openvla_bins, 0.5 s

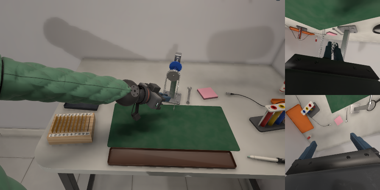R 400 -341 655, -3 78 63, -98 -13 12, 110. L 95 11 774, 71 8 70, -56 -54 63, 8. Camera 599, 3 -77 -63

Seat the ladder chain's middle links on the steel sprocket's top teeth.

128 128 128 128 128 128 255 127 126 127 130 105 104 48
